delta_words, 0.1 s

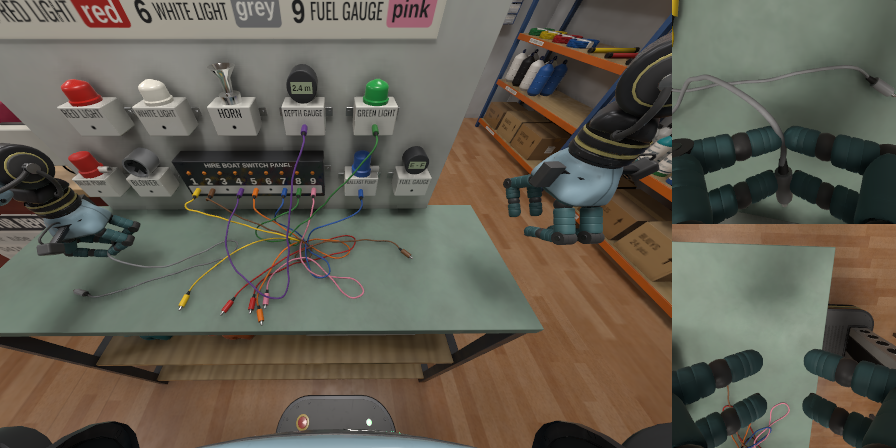R 318 282 244, 0 100 -1, 4 -1 -100, 25, tips 19 -21 109, 19 21 109, -19 21 109, -19 -20 109. L -487 412 290, 0 100 1, -96 1 -27, 0, tips 19 7 108, 19 -8 108, -19 -11 108, -19 11 108. Base. Head 0 48. Camera 502, 0 74 67, 100 0 0

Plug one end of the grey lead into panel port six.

R right 0 tipaway 0 open 1t500499500i500500500m500500500r500500500 L right 57 up 48 away 9 cw 3t500493495i500511492m500512492r500488492 B500500500 E500500
